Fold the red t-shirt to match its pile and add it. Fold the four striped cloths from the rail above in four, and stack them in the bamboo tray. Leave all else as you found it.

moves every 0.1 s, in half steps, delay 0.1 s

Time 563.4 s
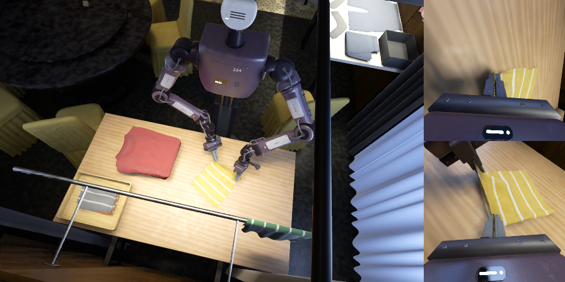C563 R519858402525565429420472446003e439772466 L549861372481585451445449434003e617745396

R495504507
hold
hold
R495504507502500502506 L504498499500500498510
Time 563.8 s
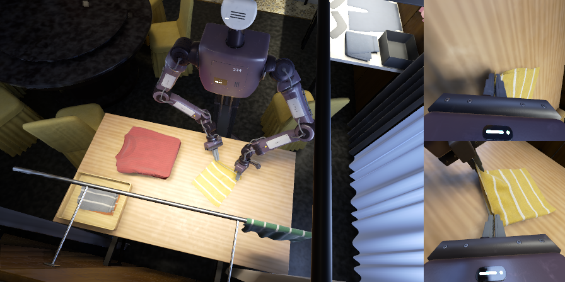C563 R519859403525566429420472446003e440772466 L550862372481585451445450433003e617745397

R497504507502500502513 L504496501500500498514
R498506509 L504494501
R496504509500500502517 L506492501500502500519
R496502511 L507492503
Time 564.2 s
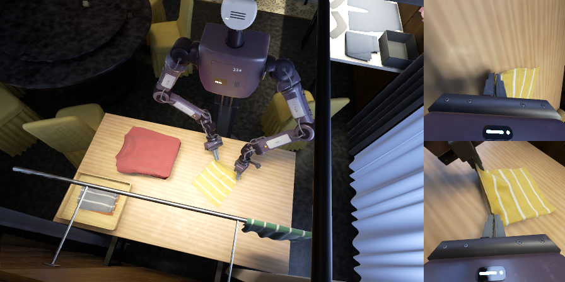C563 R519859403525566429420473446003e440772467 L550861373482585451445450433003e618745397

R502498510500500500506 L503494512502500502508
R501494516 L512496518
R499490525500500500504 L520494526500500500503e519498514
R501486533 L523492532e522498518
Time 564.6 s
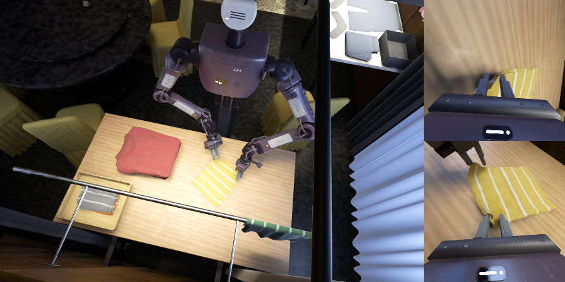C563 R519859406524566429420472446022e439772468 L552860374482585451445450433024e620743397

R501480533500498500508 L524488534498500500507e525498519
R500470527e484492499 L523478532e530490518
R496462521500500500512e481490488 L520466526500500500512e535482519
R493452508e477486487 L509450514
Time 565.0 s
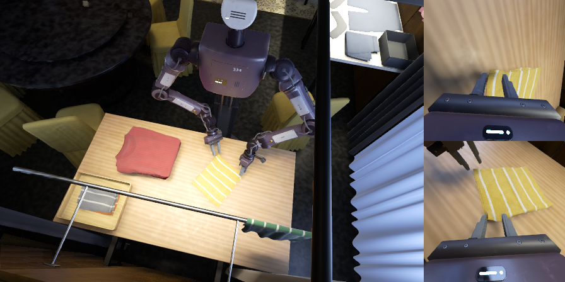C563 R519854412525567430421472446034e437771469 L558857381482585451445450433034e626742401

R493450495 L501442506
R495468495 L498462500
R498488498
L500498502
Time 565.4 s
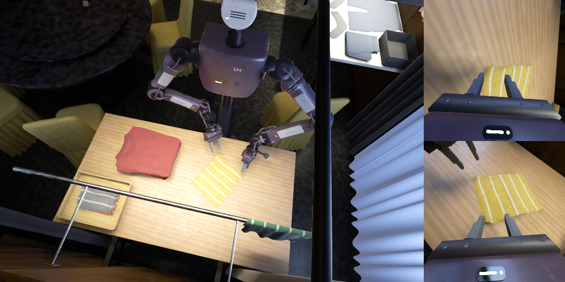C563 R518845412525567430421472446046e432768468 L559847383482585451445450433046e632737404

hold
R500500502500502498500
R498500498506510491500 L498500500502502500500
R496500493515520483503 L496500499506502499503
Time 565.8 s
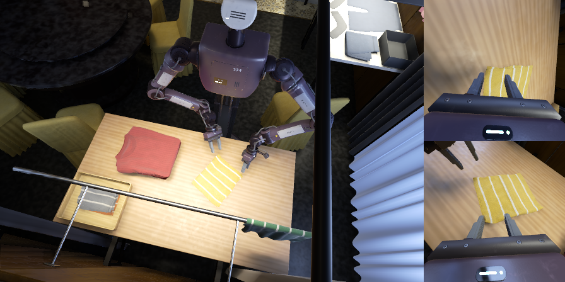C563 R518845412525567430419474447046e432768468 L559847383482585451444450433046e632736404

R494498491516524478500 L495498497508502498500
R494498489516524478504 L495498497508502498504
R494500489518524480500 L493498497508500498500
R494500491518526480506 L493498497506500499505
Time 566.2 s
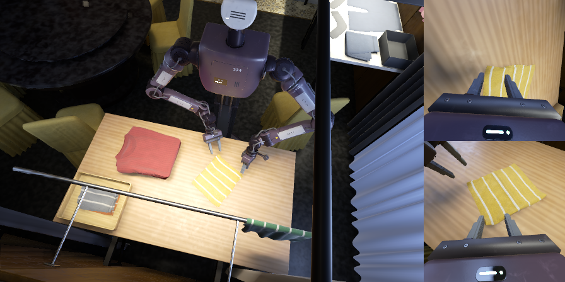C563 R517845409523572434408494461050e431767469 L558847382482588456443455432050e633735403

R494498491516526480500 L493498497506502499500
R496498493516526480500 L493500497508502498500
R496500491516526480500 L491498494508500500500
R494500491515526483503 L491498494508500498503
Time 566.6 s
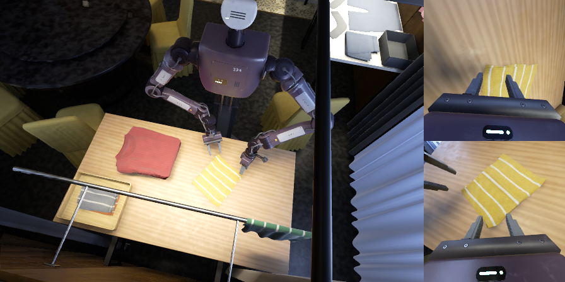C563 R516845407522577439403513481052e430767471 L557847380482591462442459430051e632735403

R494500491515526483500 L491498496506502499500
R494500491517528482500 L491500496506502499500
R494500491517528482500 L491500494508502498500
R496500491515528483500 L491498494508502498503
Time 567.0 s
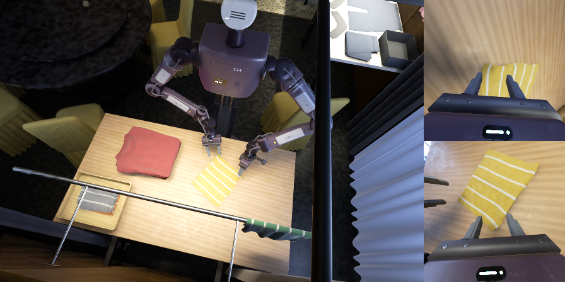C563 R515845404520581445404527504055e430767473 L555847379483593467441463428054e631735401

R496500489515528485500 L491498494506500499500
R496502491515528485504 L491500494506500499500
R494502491515530485500 L491500494508502498500
R494502493516530486505 L489500494508502498500
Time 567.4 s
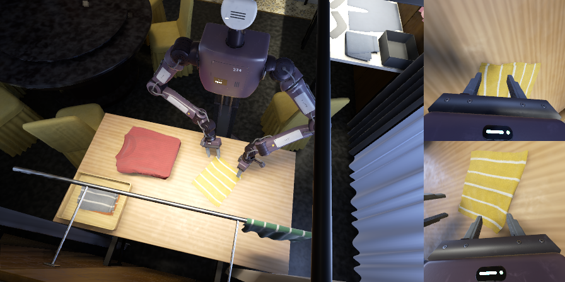C563 R514846402519584450412537529055e432768476 L553847377484595472440468427057e629736399

R494500491516530486500 L488498492506502499500
R494502491516530486506 L491500494506502499504
R494502491514530487500 L490500492508500498500
R496502491514530487500 L488500492508500500505
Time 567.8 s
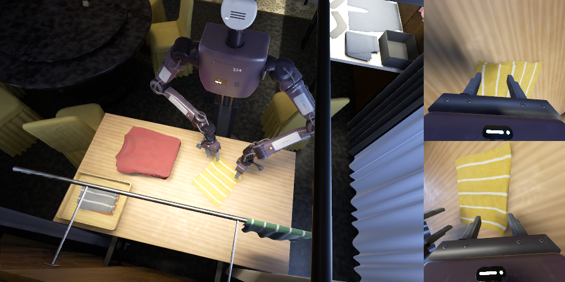C563 R513847399517588456426541553061e437771479 L551847375484596477439472426057e626736397

R494504491514530489500 L488500492508502498500
R496504491514532489503 L488502492506502499500
R496504491514532489500 L488502492506502499500
R496504491514532489500 L488502492508502498503
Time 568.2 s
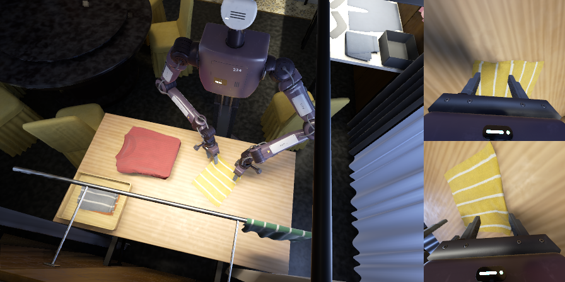C563 R512848397516591462445540573064e443773482 L548848373485597483438477425062e622737395

R494504491514532491500 L488502490508502498500
R494504491514532491503 L488502490506500499500
R496504491512532491500 L486502493506500499500
R496506493513532493500 L486504493506502499503
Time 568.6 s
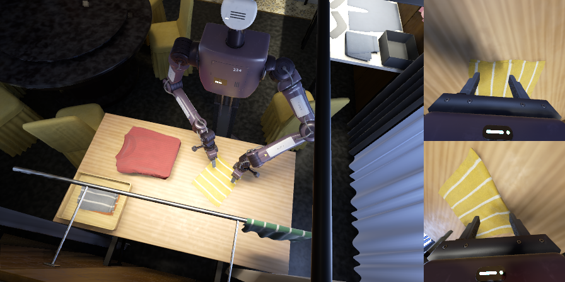C563 R510849394514594469469534589067e452776484 L545849370485598488437482424065e618738392

R494506491513532493500 L488504490508502498500
R494506489513534493500e549508500 L488504490508502500500
R494506489513534493500 L486506491506502501500
R496506491513532493504 L488506490506502499500
